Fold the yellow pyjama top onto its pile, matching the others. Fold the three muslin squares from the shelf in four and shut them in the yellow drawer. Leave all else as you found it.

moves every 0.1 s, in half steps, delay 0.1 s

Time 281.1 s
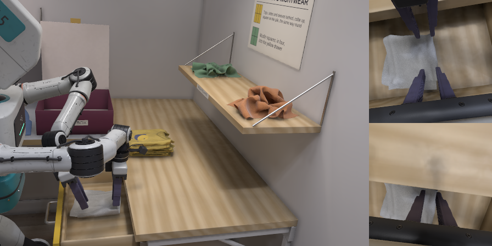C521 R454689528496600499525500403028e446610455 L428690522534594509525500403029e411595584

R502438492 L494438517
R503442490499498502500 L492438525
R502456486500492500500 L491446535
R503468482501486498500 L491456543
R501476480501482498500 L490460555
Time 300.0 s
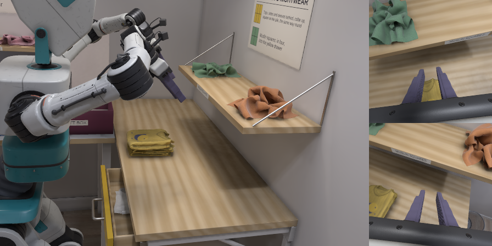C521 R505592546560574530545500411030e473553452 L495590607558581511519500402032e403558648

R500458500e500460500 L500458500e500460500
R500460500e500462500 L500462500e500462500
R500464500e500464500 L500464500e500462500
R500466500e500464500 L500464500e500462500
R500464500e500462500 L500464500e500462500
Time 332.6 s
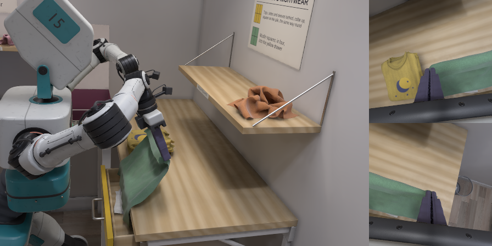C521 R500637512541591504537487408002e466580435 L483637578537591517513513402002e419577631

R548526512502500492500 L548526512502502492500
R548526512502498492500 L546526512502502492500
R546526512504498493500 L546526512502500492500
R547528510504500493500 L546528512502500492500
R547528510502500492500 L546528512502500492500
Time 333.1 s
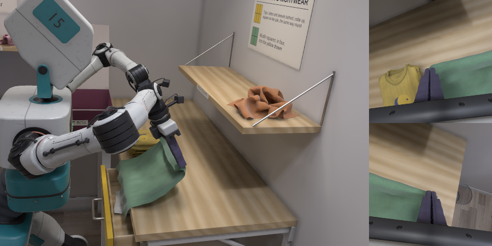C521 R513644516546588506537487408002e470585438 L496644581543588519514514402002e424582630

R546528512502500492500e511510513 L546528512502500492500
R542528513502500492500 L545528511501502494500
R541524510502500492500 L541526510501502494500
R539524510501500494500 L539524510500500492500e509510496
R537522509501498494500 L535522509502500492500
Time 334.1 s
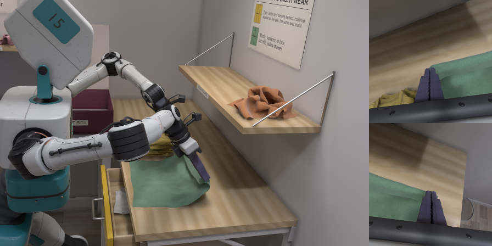C521 R534657521556583509536486408002e476592444 L517658587552583521515515402002e432590628

R525516506501500496500 L525516506501500494500
R523514506501500494500 L521512505501500494500
R514508503 L512508503
R504502501 L504502501
hold
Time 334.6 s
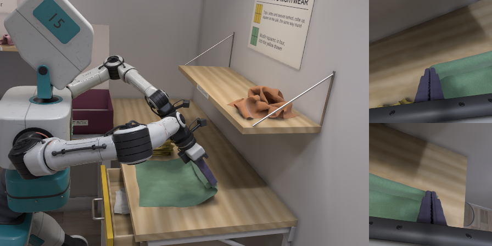C521 R540661523558581510536485408002e477594446 L522661588556580521515515402002e434592627

hold
hold
hold
L500500502
L501500502
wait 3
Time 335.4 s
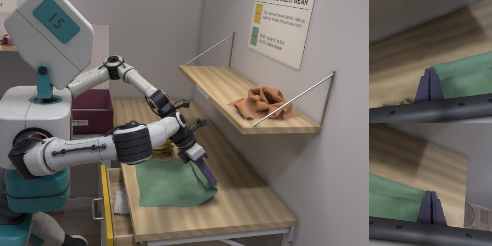C521 R540661523558581510536485408002e477594446 L522661589556580521515515402002e434592627

hold
R488486497503498503500 L488486499495500503500
R476472496506498508500 L478474496489500503500
R470468494508498510500 L474468495486498505500
R470474496506498510500 L474474495488498505500
R470478494504498507500 L475476494493500504500
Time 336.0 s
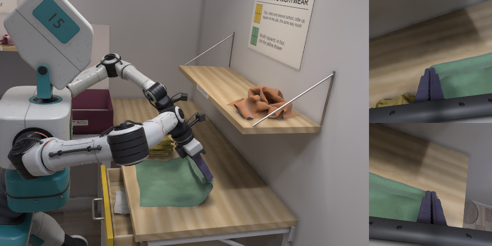C521 R534655522553584515538492408002e475593441 L517655588553584514515507401002e429591631

R468478496500498506500 L472476495495500505500
R466480495499498506500e488482491 L472480495497500505500
R466480495499498506500 L470482494499500506500
R465482493500498506500 L470482496499500506500
R465486493500498506500 L470484494498500508500
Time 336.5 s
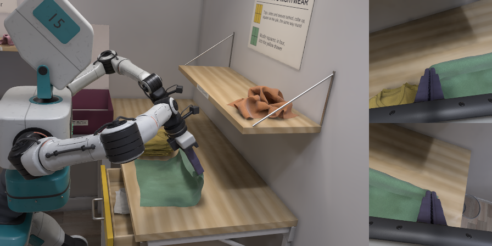C521 R525649520548586516540495409002e472589437 L509649586549586512515505401002e425588634

R465490493499496506500 L469490494498500508500
R462494494498496508500 L469494494497500505500
R460498494 L466500495497500505500
R458502493499498506500 L464504495e486492507
R457506491499498506500 L463506492499500504500e486492507
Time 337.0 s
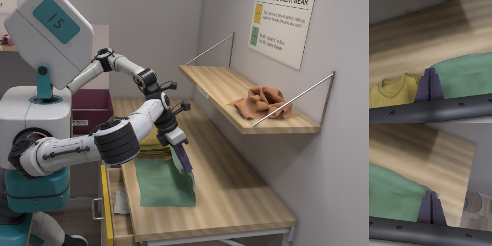C521 R514648518543589516543496410002e470588434 L500648585545589510515503401002e422586636

R457510491499498506500 L463508492499500506500e487496509
R456512493500498506500 L463512492499500506500
R456514493500498506500 L463514492499502506500
R458516493499496504500 L464514495497502505500
R460516494499496504500e492498490 L468516496497500505500
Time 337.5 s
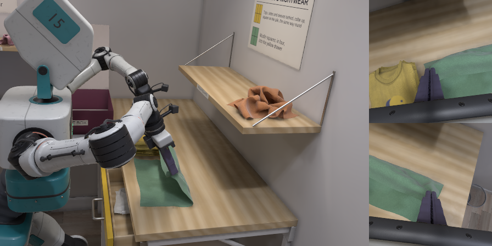C521 R502651516539591517545497411002e468589430 L490651583541591507514502401002e419586639

R464516495499498504500 L470518494
R467520493499498504500 L470520494499500504500
R467524493499498504500 L472524495
R468526496501498504500 L474526495
R470528496501498504500 L476528496499500504500
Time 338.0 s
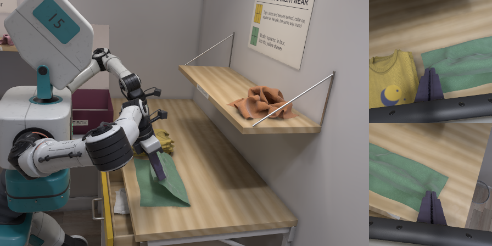C521 R493657515536592518547499412002e467590428 L482657581539592507514501401002e417588641

R472528495499498504500 L478528496
R476528496499498504500 L480528497
R478528498500498502500 L482526497498500501500
R480528497500498502500 L484528498497500503500e499504504
R482526497499498504500 L486528498499500504500e501504502
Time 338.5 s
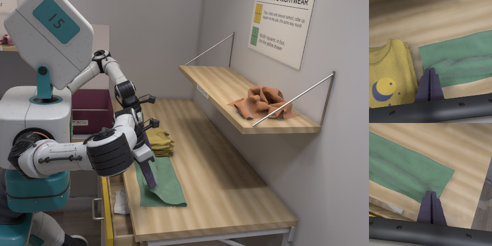C521 R486665514533593518549499413002e468592427 L477665580536593505514500401002e417590642

R482526497499498504500 L486526498
R484526498499498504500 L486526498499502504500
R488524499 L490522499
R492520498500500502500 L494520499499500504500
R496516499e501498504 L496516499
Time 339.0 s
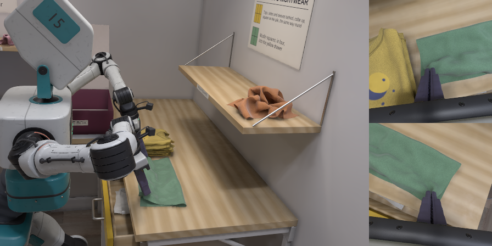C521 R483671513530594517550500413002e469595428 L474671580534594504513500401002e418593643

R498514500 L498514500
R498510500 L498512500
R498508500 L500508500
L500504500
hold
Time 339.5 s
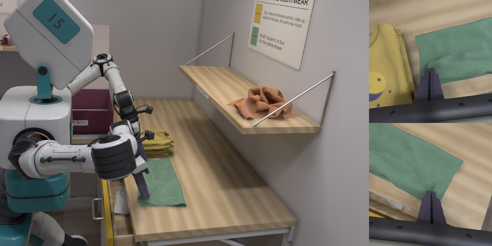C521 R482674513530594517550500413002e469595428 L474674580533594504514500401002e419594643

hold
R500492500500498498500 L500488500501500494500
R500486500501498496500 L498478500503500488500
R498482500501500494500 L496474499503500488500
R499484498501502494500 L496476499503500488500
R500484498501500494500 L496480501503500488500
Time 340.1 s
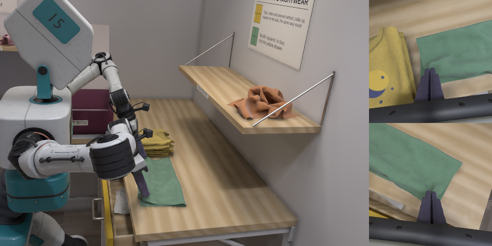C521 R482671513533593518550499413002e468594427 L473670580540591506514501401002e417592643

R498486500501500494500 L494484500503500488500
R494488499 L488486499
R490490498 L482488497e490484498
R491490496 L483492496e492486498
R493494496 L485494496
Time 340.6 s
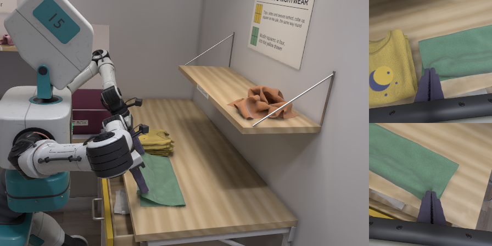C521 R480667512536591519550498413002e467592426 L470665579546588508514501401002e414589643

R496502499 L492504498500500502500
R500510500500500502500 L502512500499500504500
R504516501 L506520501499500506500
R506518501500500502500 L508522502499500506500
R506516501499500504500 L510520502499500506500
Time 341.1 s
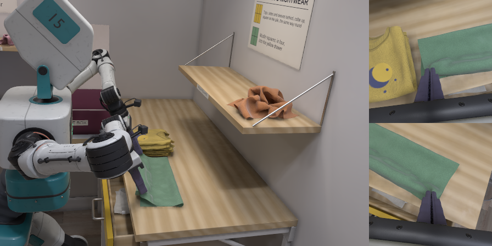C521 R480669512535592519550499413002e468594426 L469668579543590507514501401002e415591643

R508516502499500504500 L510518502498500508500
R508514502499500504500 L508516502498500508500
R507512504499500504500 L510516502498500508500
R507512504499500504500 L512516501498500508500
R510512502499500504500 L512514501498502508500
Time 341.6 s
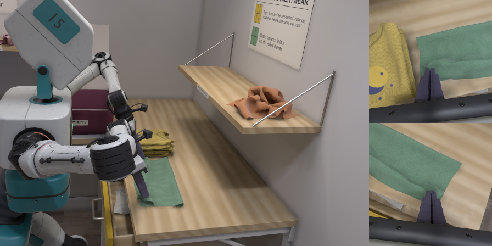C521 R482673513532593518550500413002e469595427 L472672580538592506514500401002e417593643

L506508501499500506500
L502502500500500502500
R500500500 L500500500
hold
hold
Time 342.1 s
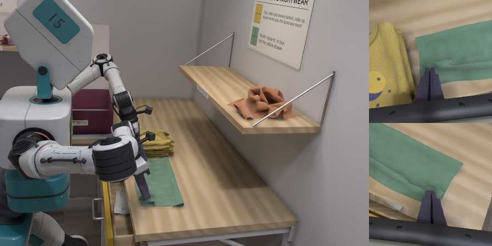C521 R483675513530594517550500413002e470596428 L473674580534594505513500401002e419594643

hold
R498506500 L498506500
R496512499500500502507 L496512499500500500508
R499510498 L497510503
R501504494500500500514 L499504506500500500514
R504502493 L498502508
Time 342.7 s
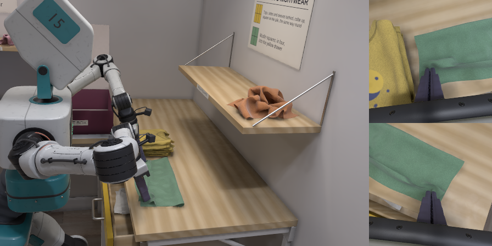C521 R483676513530594517550500413002e470597428 L473676580534594505513500401002e419595643

R504502493500500500512 L500502508500500500515
R503500495 L500500508
R503498495500500500506 L498500508500500500507
R504500493 L498498508
R504500493 L500498508
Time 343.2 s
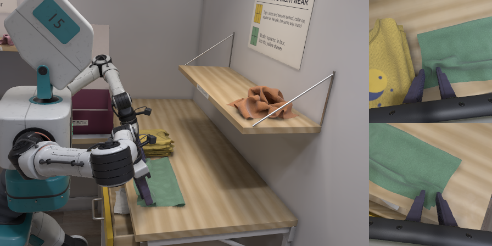C521 R484676510530594517550500413028e469598425 L472676583534594504513500401030e416596645

hold
R500498500
R500492500 L500494500
R500482500e494484500 L500482500
R500466500 L500464500
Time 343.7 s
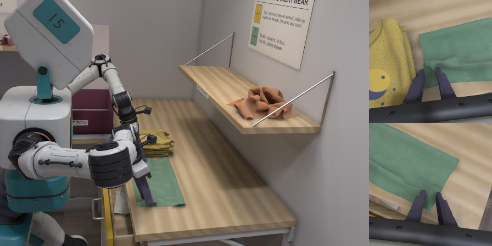C521 R484674510530594517550500413028e468597425 L472674583534594504514500401030e415595645

R498450501 L499450498
R490448498 L493444486e492466490
R481454495 L486444474
R466468489 L476454463
R455480489 L471466461
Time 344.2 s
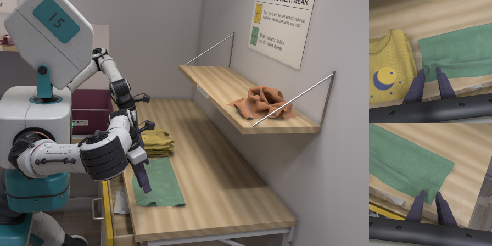C521 R481663509530594517550500413028e465592423 L470661579534594504514500401030e414589643

R469490492 L480480474
hold
R500500500
hold
R496500501498496500500
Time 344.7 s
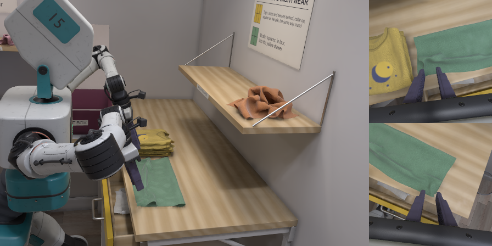C521 R476661508530594517550500413028e463591421 L467658575534594505514500401030e415585641

R481500510493486502500
R464500518486474507500
R458502520483468508500
R456502518483466508500e516476543
R456502518483466508500e513476545
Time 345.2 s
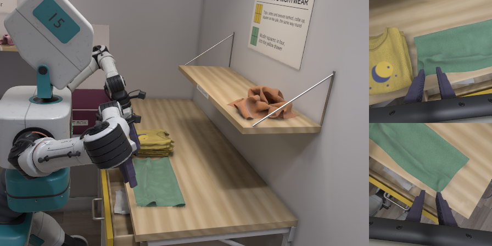C521 R468661511523597513566494425028e466588428 L467658575534594505514500401030e415585641

R458502518483468508500e517482548
R459504516483468508500e518486550
R459504516485466509500e517488548
R459506514490466508500
R459510514494466507500
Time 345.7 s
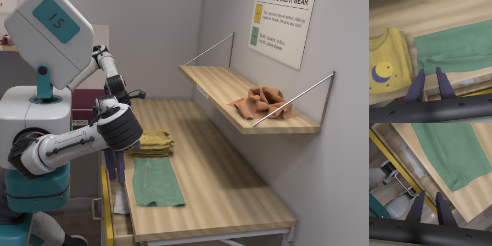C521 R457662516513599504587490451028e470583441 L467658575534594505514500401030e415585641

R457516514496466507500
R457520514496468507500
R457524514497468505500
R459526514497466505500e515508537
R462528513498466508500e512510534
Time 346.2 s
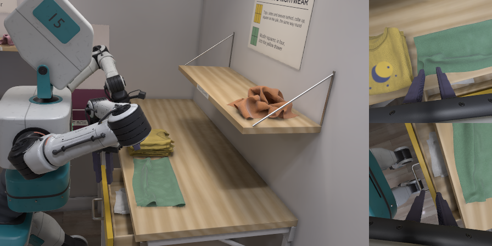C521 R444668520506600502599494484028e475585454 L467658575534594505514500401030e415585641

R466532510496466507500
R473534510496466507500
R479534509496468507500
R483536508499476504500
R488540507500484500500
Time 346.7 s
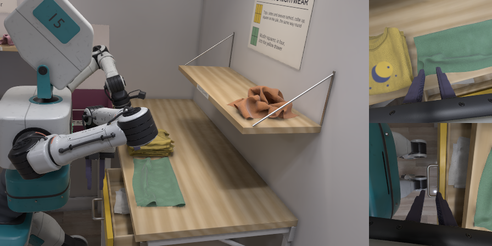C521 R437677522500600500599500514028e479591463 L467658575534594505514500401030e415585641

R490544506500488500500
R492546506502488500500e508520525
R495546505502488500500
R498546501500490500500
R500548502500494500500
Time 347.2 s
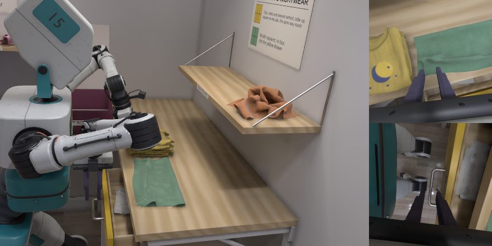C521 R435688523500600500597500524028e481595469 L467658575534594505514500401030e415585641

R500548500500498500497
R500548500500500500497
R500546500500500498497
R500536500
R500524500
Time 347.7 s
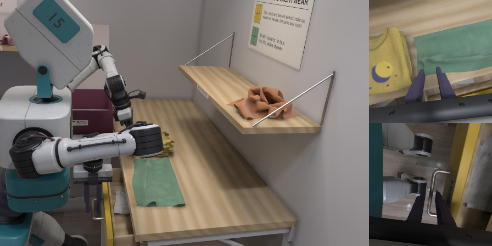C521 R435702523500600499597500526025e483605475 L467658575534594505514500401030e415585641

hold
R500502500
R500500500
R500500500500500500495
hold
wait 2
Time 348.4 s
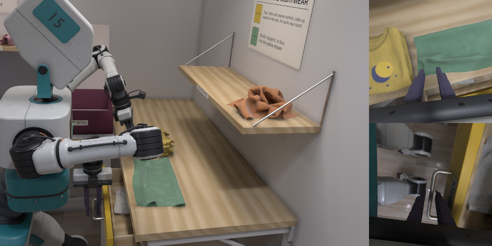C521 R435704524501600500597500526020e483606475 L467658575534594505514500401030e415585641

R500500500500500500493
hold
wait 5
B499500500
B497500500
B495500500
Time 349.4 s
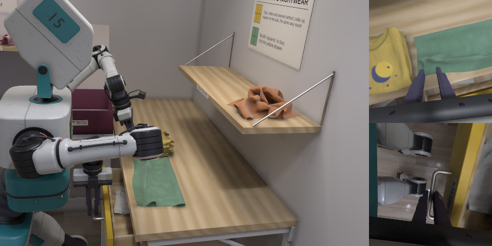C521 R435704523501600500597499526013e483606475 L467658575534594505514500401030e415585641

B494500500
B493500500
B491500500
B490500500
B489500500
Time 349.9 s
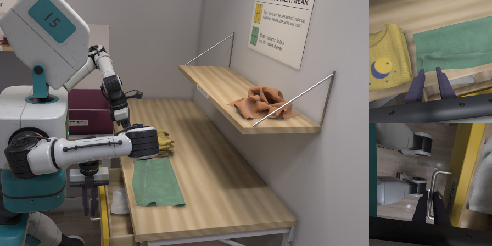C521 R431704522501600500597499526013e479606474 L463658574534594504514500401030e410585639

B488500500
B487500500
B486500500
B485500500
B485500500
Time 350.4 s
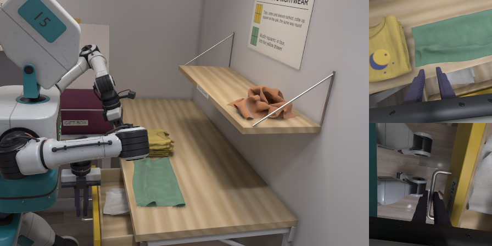C521 R424704521501600500597499526013e471606472 L456658572534594505514500401030e403585637

B484500500
B484500500
B484500500
B484500500
B483500500
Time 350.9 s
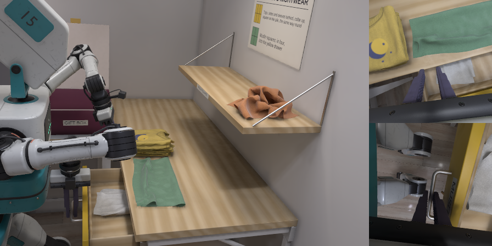C521 R416704518501600500597499526013e463606470 L448658570534594505514500401030e395585635

B483500500
B484500501
B485500501
B485500500
B486500499
